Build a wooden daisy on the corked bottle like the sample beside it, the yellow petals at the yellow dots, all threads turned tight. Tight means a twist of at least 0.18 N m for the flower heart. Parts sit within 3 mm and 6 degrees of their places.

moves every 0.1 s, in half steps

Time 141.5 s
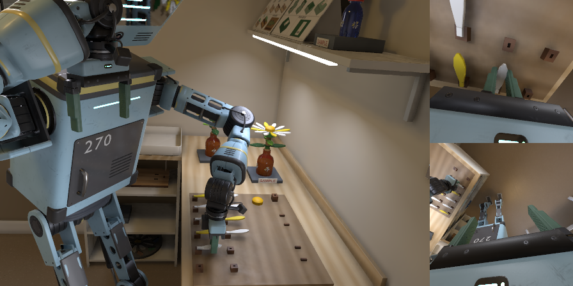C521 R449555406500600500449500414110e404537355 L514676463500600501510501400019e529590532

L500482500
L500464500e509476507
L500440504498498501500e511462515
L502426515500494500500
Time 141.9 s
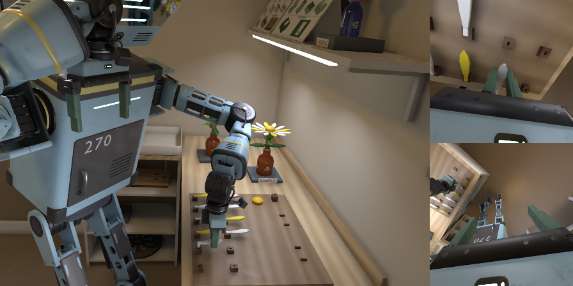C521 R449555406500600500449500414110e405537354 L514671463500600500510500400019e531585533

L507424547500486500500
L506434582500476500500
L507444607500470500500
L508450616501466502500e481462622
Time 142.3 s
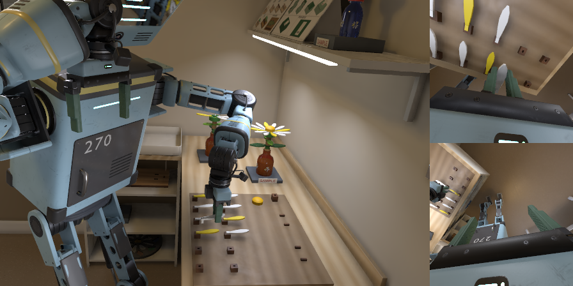C521 R449555406500600500449500414110e404537354 L516654479500600499525499403019e531577552

L508452620503466501500
L507454619503466501500
L507456619500466500500
L506456621500464500500
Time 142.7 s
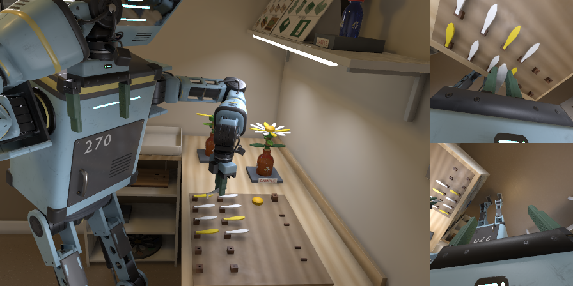C521 R449555406500600500449500414110e404537354 L518644504500600499549499413019e522570580

L506456621503464501500
L504458621503464501500
L503458619500466500500
L504458621500466500500
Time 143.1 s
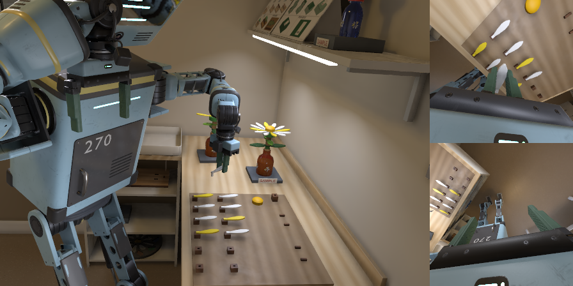C521 R449555406500600500449500414110e404537354 L519635531500600499570499429019e500567605

L504460621503464501500e376502573
L500462623503464501500e376510554
L498464619501466502500e377510544
L500462623500464500500e382504532
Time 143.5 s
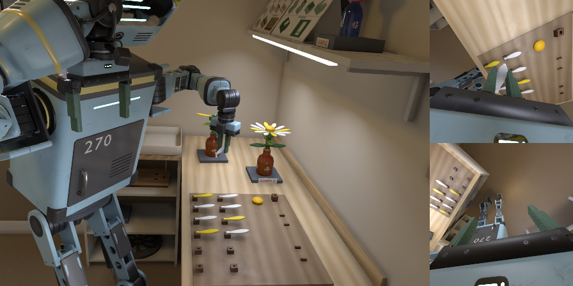C521 R449555406500600500449500414110e404537355 L520627554500600500585500447019e473568619

L498466624503464501500e397506519
L496466623503464501500e408508510
L495468621503464501500e420506505
L493468622502464499500e431502501
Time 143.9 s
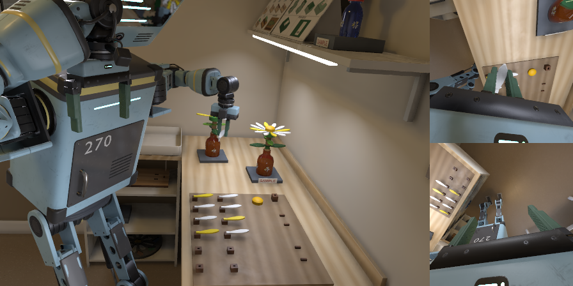C521 R449555406500600500449500414110e405537354 L520619584500600500597500474019e452569622

L490472626503464501500e443500498
L489474624503464501500e452498498
L488476623502464499500e461484497
L485478625502462499500e468466498
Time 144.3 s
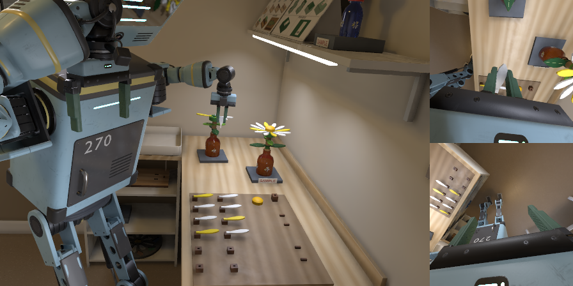C521 R449555406500600500449500414110e404537354 L518613611500600500600500501019e442568622

L481480625503462501500
L479482626503464501500
L477488623502464499500
L472492626502464499500
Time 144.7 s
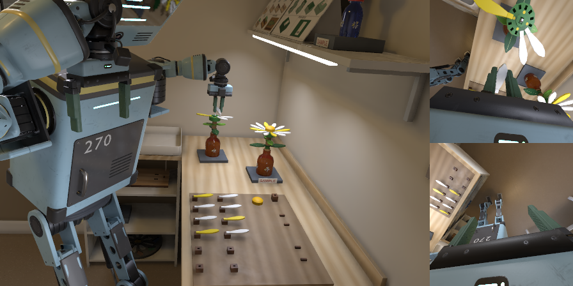C521 R449555406500600500449500414110e404537354 L513609637499600500596501528019e438563621

L467496626502464499500e507498500
L462502622503464501500e517502502
L460508614503466501500
L462516601503470501500
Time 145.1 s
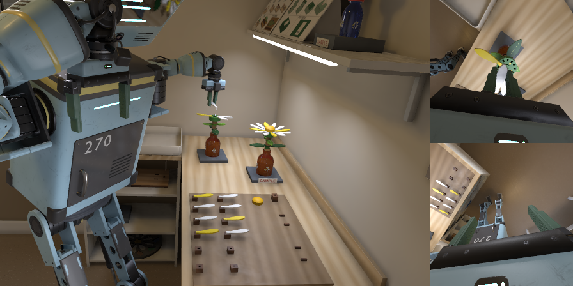C521 R449555406500600500449500414110e405538354 L505609664499600500585501553019e441563621

L471530573503478501500
L483542542503488501500
L494534517
L499518505500498500500
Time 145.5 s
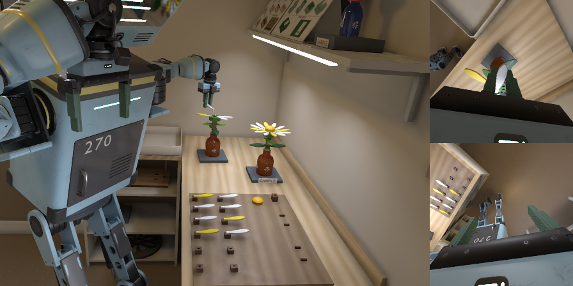C521 R449555406500600500449500414110e405538354 L501616675499600501579500562019e444565622

hold
L502502499
hold
hold
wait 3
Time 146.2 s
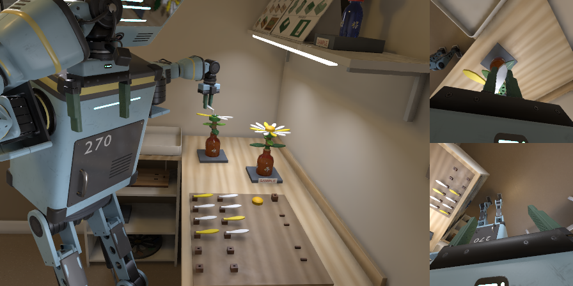C521 R449555406500600500449500414110e405538354 L501617675499600500578500562019e444565622

L500510500
L501518497499500498500
L499524498
L498524501
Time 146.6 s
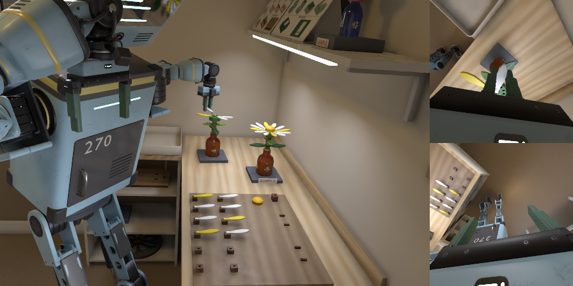C521 R449555406500600500449500414110e405538354 L501621674500600500578500562019e444567622

L498520501
L500516500
L500510500
hold
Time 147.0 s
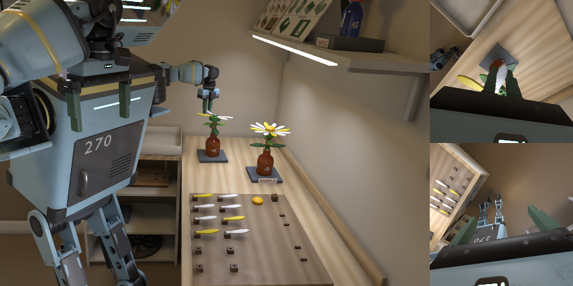C521 R449555406500600500449500414110e405538354 L501624675500600500578500562019e444568622

hold
hold
L500500500500500500510
L500500500500500500507
hold
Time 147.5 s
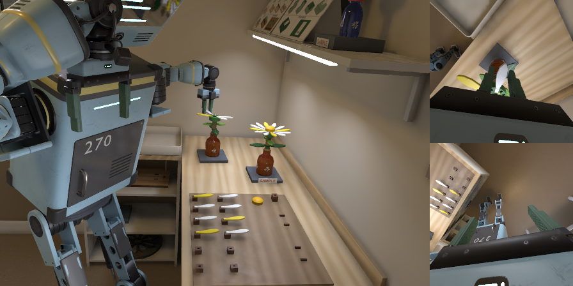C521 R449555406500600500449500414110e405538354 L501624675500600500578500562026e444569622

hold
L500492500
L500480500
L500466500
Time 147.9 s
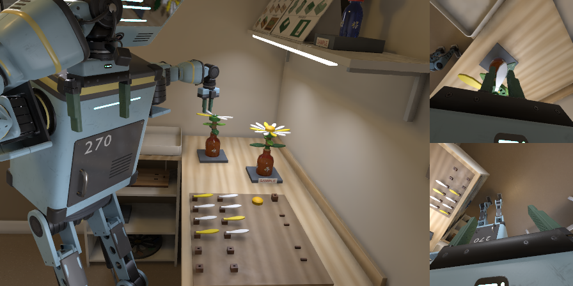C521 R449555406500600500449500414110e405538354 L501622675500600500578500562026e444568622

L500456500
L503458489
L504468475
L505482465
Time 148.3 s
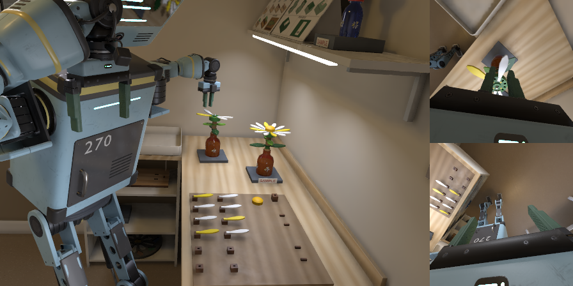C521 R449555406500600500449500414110e405538354 L501614672500600500578500562026e443564622

L508494458
L507500464
L503500477
L501500490
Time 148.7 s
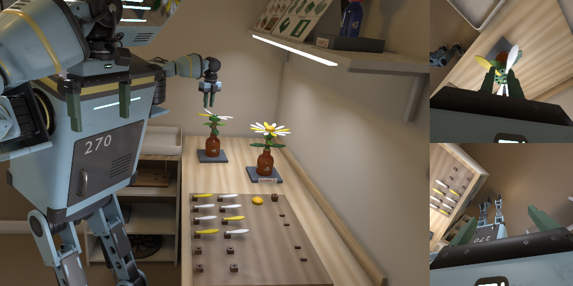C521 R449555406500600500449500414110e405538354 L502613665500600500578500562026e439564621

hold
hold
hold
L505500497
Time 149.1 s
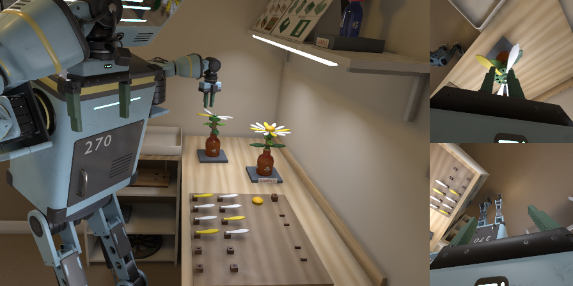C521 R449555406500600500449500414110e405538354 L502613665500600500578500562026e438564621

L513500490 B498501503
L521500481500502500500 B496503507
L527502475500504500500 B494505510
L536502467500506500500 B492507512
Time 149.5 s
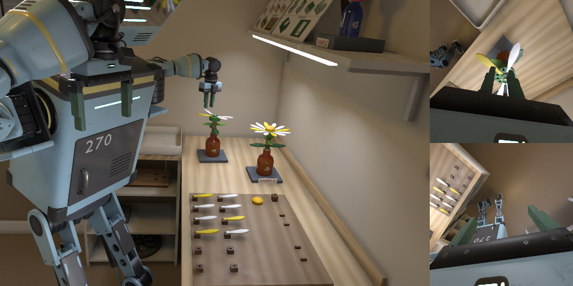C521 R450555409500600500451500413110e406538356 L503613664500600500578500562026e437564623

L546502459500506500500 B490508515
L550500455500506500500 B489509517
L552500451500508500500e525506504 B489509518
L556500449500508500500e528508504 B489509519
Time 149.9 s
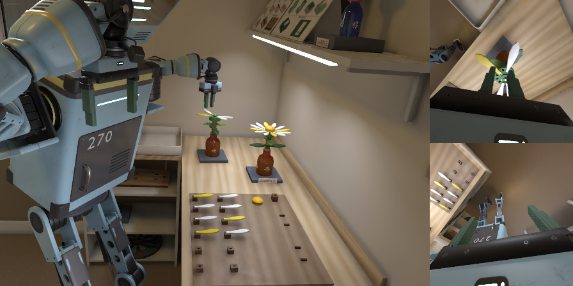C521 R452555417500600500455500410110e411537362 L503613664500600500578500562026e433564631

L556500449500508500500 B488509519
L553500448500508500500 B488509518
L549502453500506500500 B489509516
L544500460499504498500 B491508515
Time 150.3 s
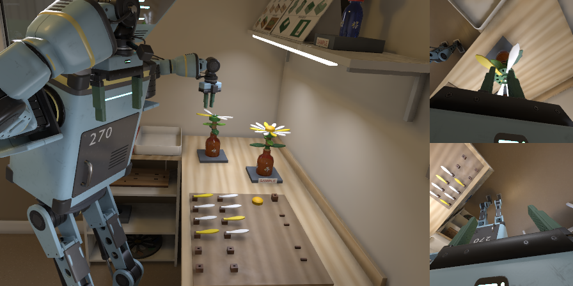C521 R453555425500600500460500408110e415537368 L502613664500600500578500562026e430564639

L538500466499504498500 B493506513
L529500474500504500500 B494505510
L518500480 B496503506
L508500490500502500500
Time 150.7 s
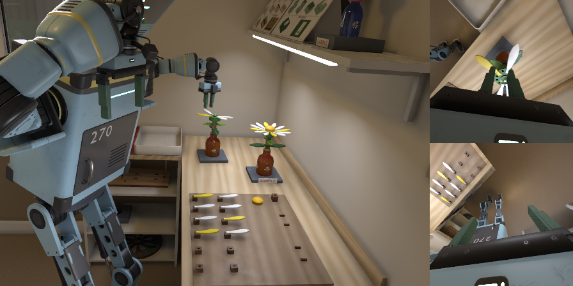C521 R454555429500600500463500407110e418537371 L502613665500600500578500563026e428564643

hold
hold
hold
hold
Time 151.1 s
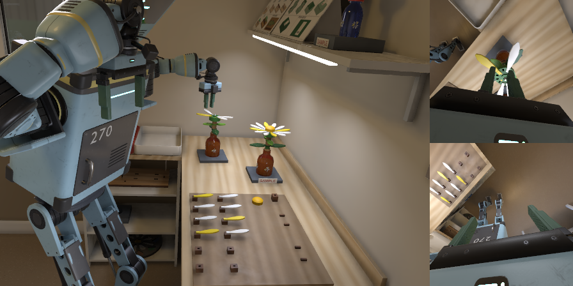C521 R454555429500600500463500407110e418537371 L503613664500600500578500562026e428564643

L504500484500508500508
L511498459500518500500
L520498423500534500500
L529502395500548500500
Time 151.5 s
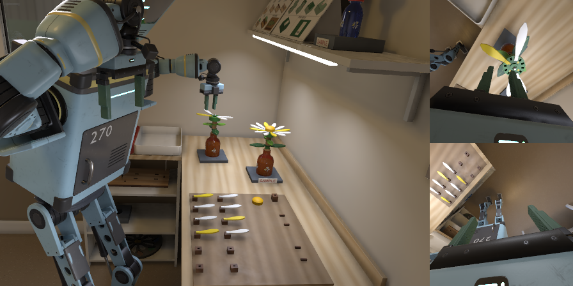C521 R454555429500600500463500407110e418537371 L505613653500600501588499547034e428564643

L534508380498558501500e524506502
L535516373498562501500e536508502
L535524373498562501500e545504501
L533532374498562501500e554502501
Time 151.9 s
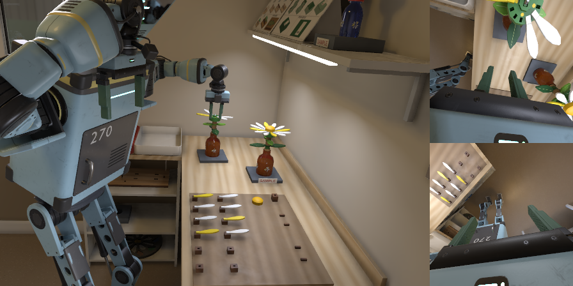C521 R454555429500600500463500407110e418537371 L512617625500600501600500503034e436564643

L534538376498564501500e566502498
L533542379497564499500e575502493
L532550381498562501500
L533554383498562501500
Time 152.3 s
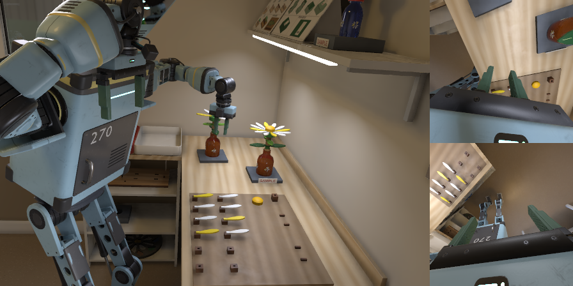C521 R454555429500600500463500407110e418538371 L519626599500600500591501458034e452565642

L533558386498562501500
L531564387499562498500
L529568391499560498500
L529570391498560501500
